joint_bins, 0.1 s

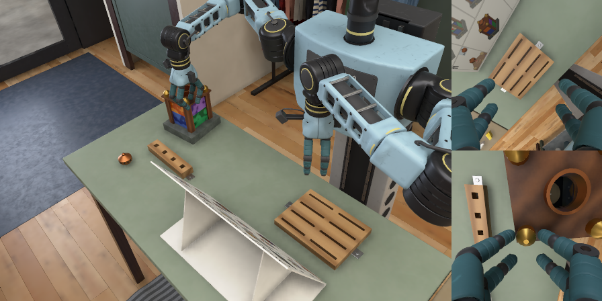R joints 77 121 -79 131 -84 85 6, 260 -460 167, 0 2 -100, -100 -6 0, 27, tips 19 -22 131, 19 22 131, -19 21 131, -19 -21 131. L joints 98 29 -75 135 -71 98 -33, 252 51 251, 0 0 -100, -78 -63 0, 79, tips 19 48 131, 19 -48 131, -19 -48 131, -19 48 131. Torso joints 730. Base. Camera 802 453 895, -44 -60 -67, -75 65 -10

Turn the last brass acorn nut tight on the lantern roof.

129 130 126 128 127 129 81 62 128 128 128 128 128 128 128 128 128 128 128 128 128 128 128 128 128 128 128 182 128 128 128 128 128 128 128 128 128 128 128 128 128 128 128 128
